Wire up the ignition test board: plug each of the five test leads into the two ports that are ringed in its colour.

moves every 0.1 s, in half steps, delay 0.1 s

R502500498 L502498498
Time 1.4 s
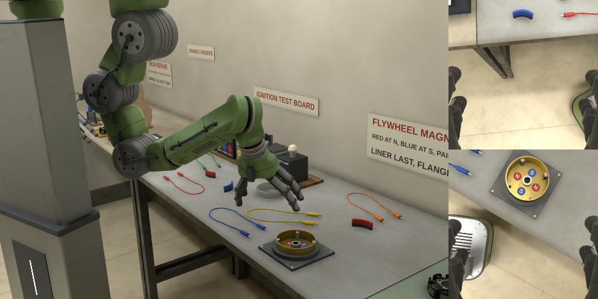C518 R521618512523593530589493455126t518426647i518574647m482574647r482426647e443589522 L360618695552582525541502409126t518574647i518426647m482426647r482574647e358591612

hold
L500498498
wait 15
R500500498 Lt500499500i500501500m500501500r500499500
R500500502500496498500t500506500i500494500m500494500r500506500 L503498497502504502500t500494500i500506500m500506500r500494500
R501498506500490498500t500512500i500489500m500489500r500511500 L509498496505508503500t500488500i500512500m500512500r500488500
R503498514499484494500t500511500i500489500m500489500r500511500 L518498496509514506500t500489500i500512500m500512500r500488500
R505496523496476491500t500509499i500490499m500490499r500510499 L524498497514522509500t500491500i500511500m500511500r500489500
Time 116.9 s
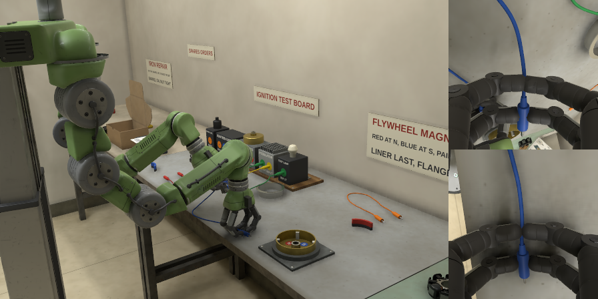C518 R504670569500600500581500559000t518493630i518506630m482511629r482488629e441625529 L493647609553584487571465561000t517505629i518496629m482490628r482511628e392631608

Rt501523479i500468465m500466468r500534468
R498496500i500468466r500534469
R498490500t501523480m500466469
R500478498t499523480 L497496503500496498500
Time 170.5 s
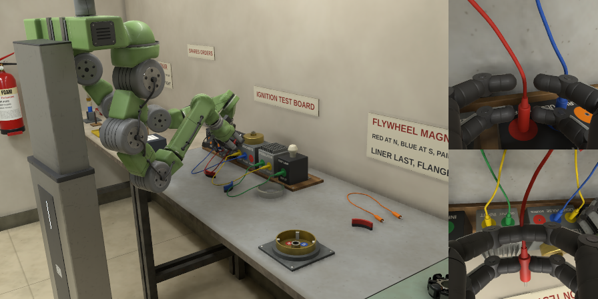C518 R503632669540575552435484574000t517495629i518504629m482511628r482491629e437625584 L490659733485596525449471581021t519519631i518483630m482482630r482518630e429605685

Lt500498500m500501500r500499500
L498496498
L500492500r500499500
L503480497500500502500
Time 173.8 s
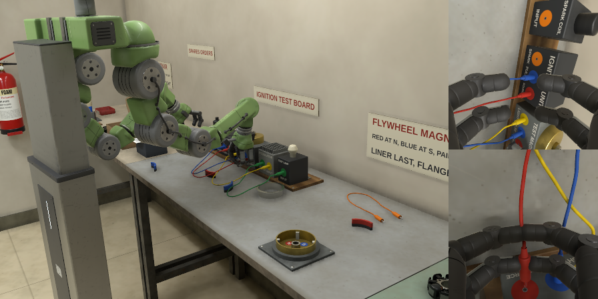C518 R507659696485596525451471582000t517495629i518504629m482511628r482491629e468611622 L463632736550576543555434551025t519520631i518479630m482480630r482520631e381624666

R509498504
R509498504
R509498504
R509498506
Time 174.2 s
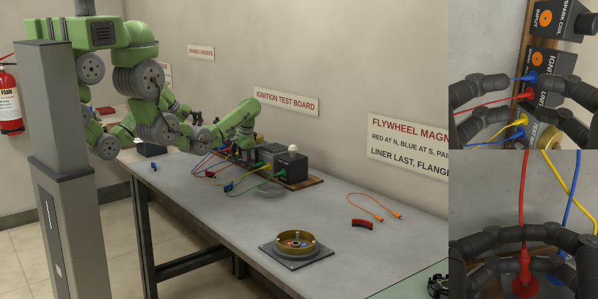C518 R509659697485596525452471582000t517495629i518504629m482511628r482491629e469610623 L463632736550575543555434551025t519520631i518479630m482480630r482520631e381624666

R509498506
R511498506
R514498507
R516496509
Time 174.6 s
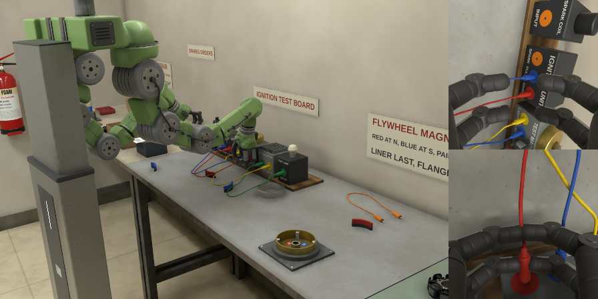C518 R510659697484596525452471583000t517495629i518504629m482511628r482491629e471609624 L463632736550575543555434551025t519520631i518479630m482480630r482520631e381624666

R516498509
R516498509m500465469r500535468
R519498510
R523498512 L502502502
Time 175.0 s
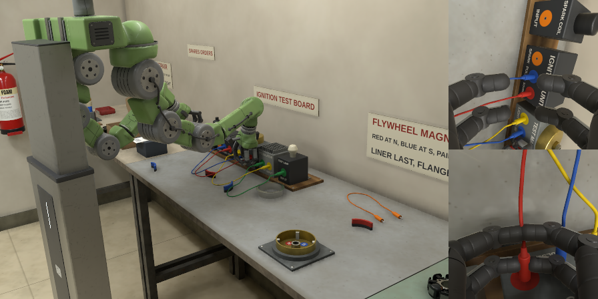C518 R511659698484596525452471583000t517495629i518504629m482511628r482490629e472608625 L462632736550575543555434551025t519520631i518479630m482480630r482520631e381624666

R526498515
R504502501500500500500
hold
Rm500465468
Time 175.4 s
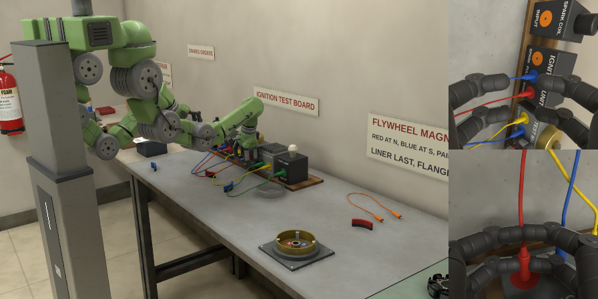C518 R511658698485596526452470583000t517495629i518504629m482511629r482491629e472608624 L462631736550575543555434551025t519520631i518479630m482480630r482520631e381624666

R504500501
hold
hold
R500500500500500500500
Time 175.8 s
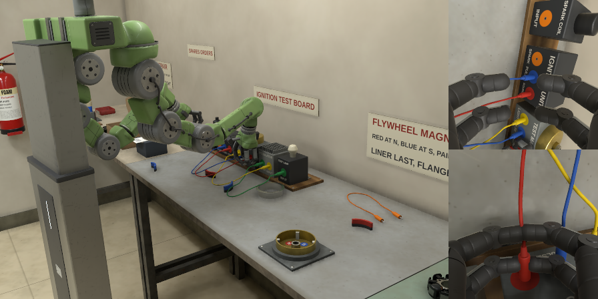C518 R511659698485596525452470583000t517495629i518504629m482511628r482491629e472608624 L463632736550575543555434551025t519520631i518479630m482480630r482520631e382624666

hold
hold
hold
R500498498500500500500
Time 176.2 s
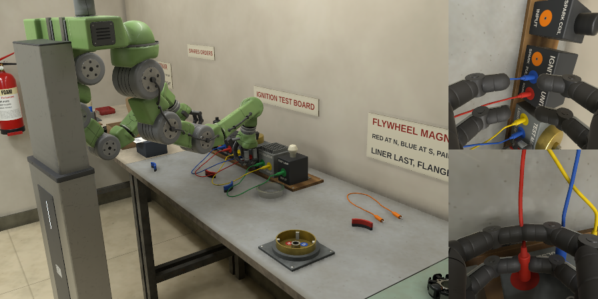C518 R511659698485595526452470583000t517495629i518504629m482511628r482490629e471609624 L463632736550575543555434551025t519520631i518479630m482480630r482520631e381624666

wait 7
Lt500501500m500499500r500501500
Rt501520482i500470471m500468473r500531473
Rt501507493i500487488m500483489r500516489
Rt501491501i500509500m500502500r500496500
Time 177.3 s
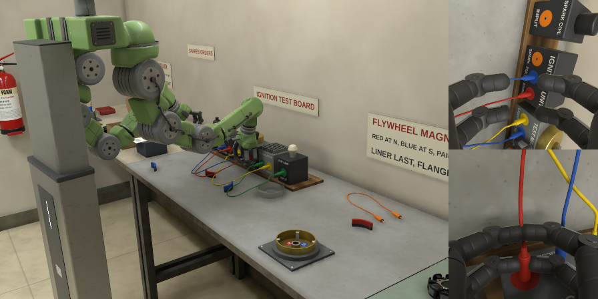C518 R511658698485596526452470583000t517495629i518504629m482511629r482491629e471609624 L463632737550575543555434551025t519521631i518479630m482479630r482521631e381624666

Rt500485502i500516502m500509502r500490502
Rt500485503i500518503m500510502r500489502
Ri500512502m500509502
Rt500498500i500504500m500503500r500497500
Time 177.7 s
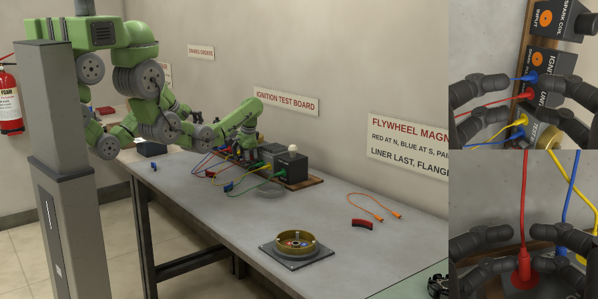C518 R511659698485596526452470583019t518482631i518517630m482517630r482483630e471609624 L463632737550576543555434551026t519521631i518479630m482479630r482521631e381624666

hold
Ri500499500m500499500
hold
R500496498
R504494499
